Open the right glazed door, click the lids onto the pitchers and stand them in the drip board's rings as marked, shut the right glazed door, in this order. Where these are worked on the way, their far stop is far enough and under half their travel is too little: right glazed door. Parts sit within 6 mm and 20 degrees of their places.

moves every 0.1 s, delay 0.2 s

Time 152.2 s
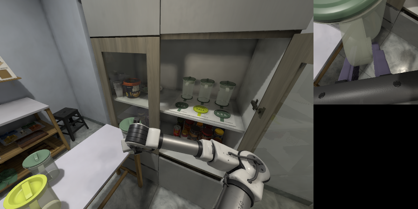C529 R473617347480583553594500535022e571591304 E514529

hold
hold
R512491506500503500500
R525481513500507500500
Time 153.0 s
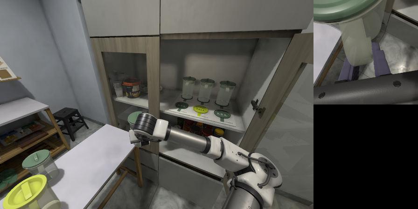C529 R486607355486583554597500524022e576587298 E514529

R541474532500507500500
R541475532501507500500
R542477531501507500500
R543479531501507500500
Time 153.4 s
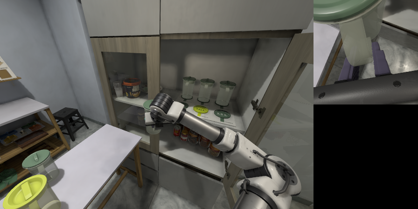C529 R505595370493583555599500513022e579583294 E514529

R544480531501507500500
R545481530501508500500e500494499
R547483529501508500500
R547486528501507500500
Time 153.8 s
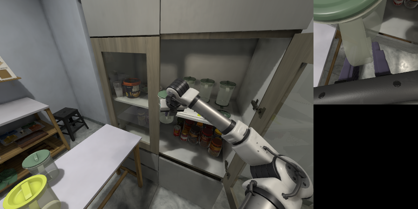C529 R521588382498583556600500504022e580579292 E514529

R549487526501507500500
R550488524501508499500
R552490522501509499500
R553492520501509500500
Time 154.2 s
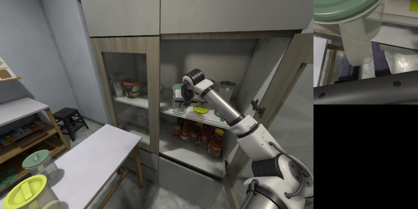C529 R542582393504583556600501493022e580576292 E514529

R555494517500509500500
R556497514500509500500
R556499511501509499500
R556501508501510499500
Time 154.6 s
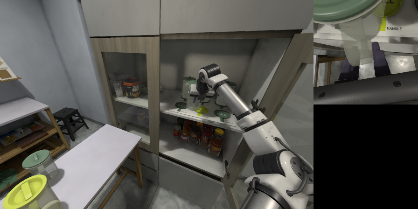C529 R565580401510583554598501480022e580573292 E514529

R557504503501510499500
R557507499501510500500e503504497
R556511496501510500500
R552513495500509500500
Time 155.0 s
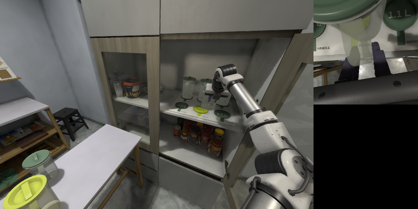C529 R592582402519583552593501465022e580573291 E514529

R542512499500507499500
R530510503500505499500
R515506504
hold
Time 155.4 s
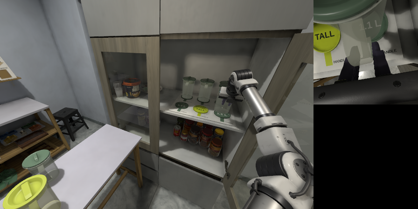C529 R607586402524583550590500457022e580574291 E514529

R500499500
hold
hold
hold
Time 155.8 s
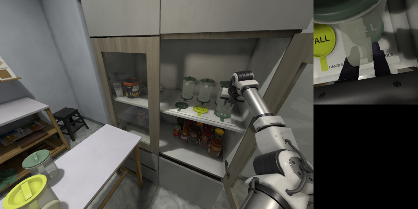C529 R608587403524583550590500456022e580574291 E514529

R500499501
hold
hold
hold
R500508498
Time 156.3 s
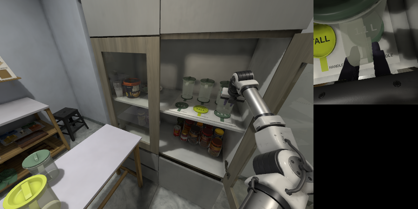C529 R608587403524583550590500456022e580574292 E514529

R499515497
R500515497
R500510499
R500507500
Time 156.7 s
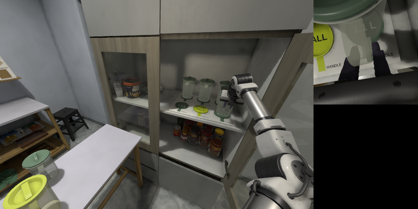C529 R608592402524583550590500456022e581577290 E514529

R500506500
R500504500
hold
R500502500500500500500
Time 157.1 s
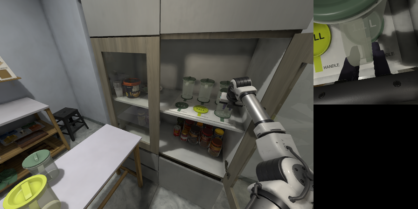C529 R608594402525583550590500456022e582578289 E514529

hold
hold
R500500500500500500500
hold
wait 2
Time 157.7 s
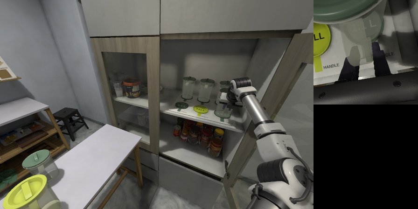C529 R608593402525582551590500456022e582578289 E514529

R500500500500500500530
hold
hold
hold
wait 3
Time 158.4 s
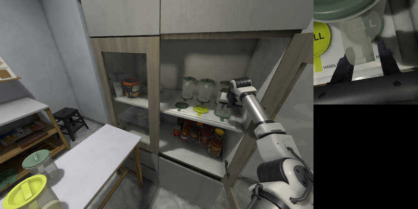C529 R608594402525582551590500456052e582578289 E514529

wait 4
R500500499
hold
hold
hold
R494495488
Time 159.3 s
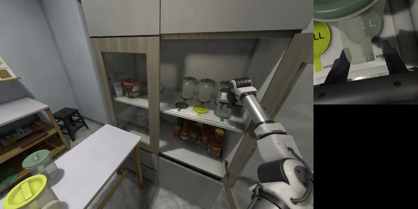C529 R608593402525582551590500456052e582579288 E514529

R485490478
R471484486500501501500
R458483502499501501500
R448486511499500500500
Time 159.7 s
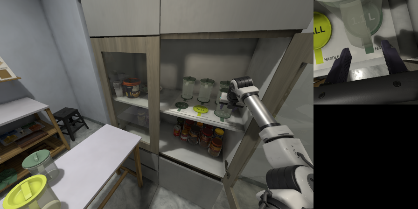C529 R602590396525582551590500456052e585578284 E514529

R445491510499498500500
R444495506500496500500
R443498501500494500500
R443501497500493500500e496505508
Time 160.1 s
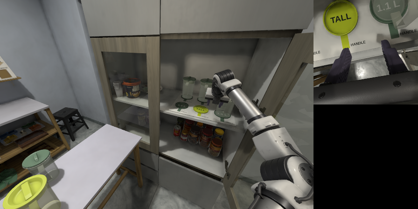C529 R579585399524583551591500458052e582574289 E514529

R443503493500492500500e497505506
R443505490500491501500e498504504
R444506487500491501500e498504504
R444507484499490500500e497505506
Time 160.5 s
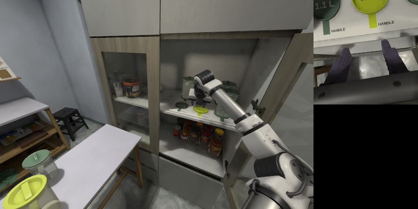C529 R555586397518583554595500468052e580576291 E514529

R445508482499490500500
R446508481500489500500
R447509480500489501500
R447510478499489501500
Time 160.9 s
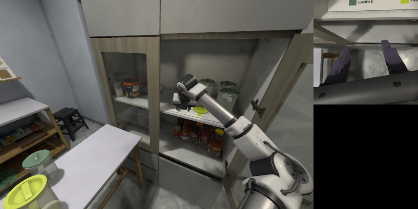C529 R532590389510583555598500482052e579578293 E514529

R448510477499489500500
R448510475500489500500
R449510474500488500500
R450511473500488500500
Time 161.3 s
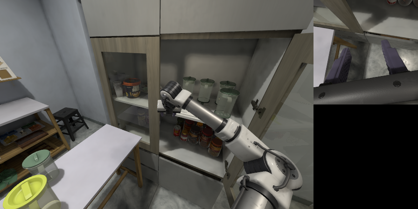C529 R507595377500583556600500500052e577579297 E514529

R450511473499489501500e487506516
R450511472499489501500
R450511472500488500500
R451511471500488500500
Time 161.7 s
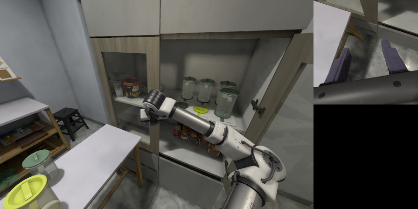C529 R489598367491583555599500515052e572581303 E514529

R451510470500488500500
R451510469500488500500
R451511468499488500500
R452511468499489500500
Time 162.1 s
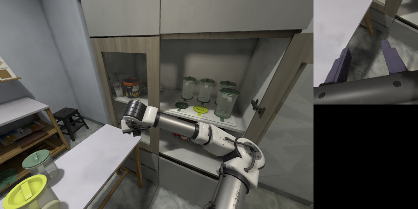C529 R468603354482583553595500532052e564581311 E514529

R453510467500489500500
R453510467500488501500e467500521
R453510466500488501500e463501521
R453510466500489500500e460501522
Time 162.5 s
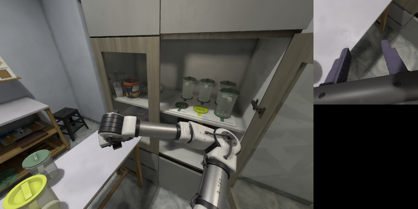C529 R448607340474583549588500547052e551579320 E514529

R453510466500489500500e457499520
R453510465499489500500
R454509465499489500500
R454509465500489500500
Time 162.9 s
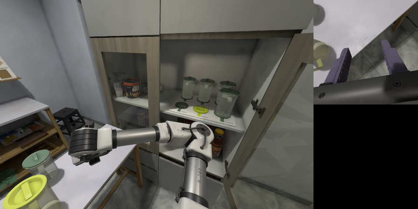C529 R429611326467583544580500561052e533579328 E514529

R454509465500489501500
R455508464500489501500
R455508464500490500500
R455508465500491500500
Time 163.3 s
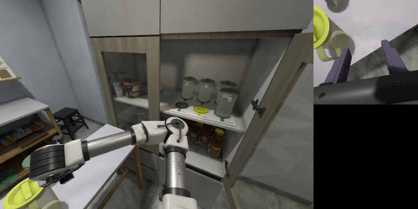C529 R410615311460583538569500572052e512577332 E514529

R457509466500491500500
R466510473500493501500
R476511481500495501500
R488507490
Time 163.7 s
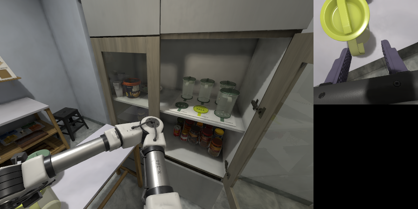C529 R393619297456583534560499580052e491577331 E514529

R496503497
hold
R500500500
R500502500
R498513500
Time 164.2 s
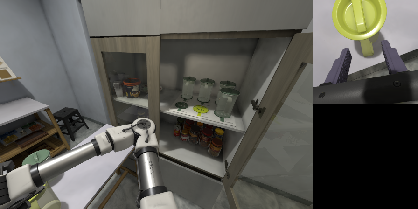C529 R389621294454583532558500581052e487578331 E514529

R496525501
R496535501
R496539501
R498540501
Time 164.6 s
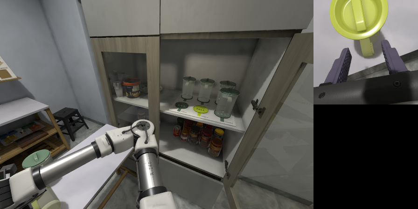C529 R388628294454583532558500581052e486583331 E514529

R499538501
R499536501
R499535500
R500531500
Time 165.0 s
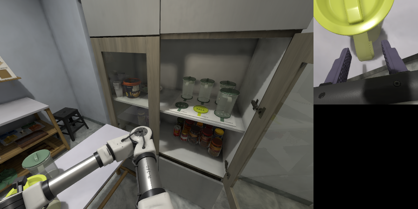C529 R387645295454583532558500582052e486591331 E514529

R500525500
R500514500
R500505500
hold
